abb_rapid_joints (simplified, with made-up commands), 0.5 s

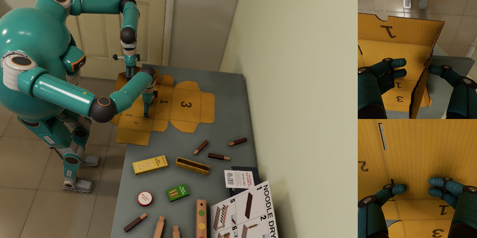R joints 86 40 -78 90 83 -80 -21, 477 -71 852, 0 1 -100, 1 100 1, 41, tips 0 -29 129, 12 28 130, -12 29 131. L joints 81 45 -62 117 79 -95 -5, 390 70 931, 7 -3 -100, 1 100 -3, 40, tips 0 29 130, 12 -28 130, -12 -28 131. Torso joints 474. Base. Camera 556 -1010 1956, 5 63 -77, 99 3 10
T_ROB_R: MoveAbsJ [85.7,39.7,-78.1,90.2,82.9,-79.8,-21.1], v10, fine, tool0;
T_ROB_R: g_MoveTo 40.6;
T_ROB_R: Set_thumb [0.0,-29.2,129.3];
T_ROB_R: Set_index [11.5,28.5,130.5];
T_ROB_R: Set_middle [-11.5,28.6,130.5];
T_ROB_L: MoveAbsJ [80.6,45.1,-62.2,116.8,79.3,-95.0,-4.6], v10, fine, tool0;
T_ROB_L: g_MoveTo 40.2;
T_ROB_L: Set_thumb [0.0,29.4,129.6];
T_ROB_L: Set_index [11.5,-27.8,130.3];
T_ROB_L: Set_middle [-11.5,-27.9,130.5];
Set_torso [473.7];
Set_base [0.0,0.0,0.0];

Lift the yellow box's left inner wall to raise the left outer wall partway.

T_ROB_R: MoveAbsJ [85.1,38.9,-79.1,89.5,82.2,-79.6,-21.2], v30, fine, tool0;
T_ROB_R: g_MoveTo 46.2;
T_ROB_R: Set_thumb [0.0,-29.0,130.2];
T_ROB_R: Set_index [11.5,36.9,135.4];
T_ROB_R: Set_middle [-11.5,32.6,134.5];
T_ROB_L: MoveAbsJ [77.1,56.8,-58.2,121.6,82.4,-93.7,-11.4], v150, fine, tool0;
T_ROB_L: g_MoveTo 39.1;
T_ROB_L: Set_thumb [0.0,28.0,129.5];
T_ROB_L: Set_index [11.5,-27.5,131.2];
T_ROB_L: Set_middle [-11.5,-27.5,131.2];
Set_torso [472.6];
Set_base [0.0,0.1,0.0];
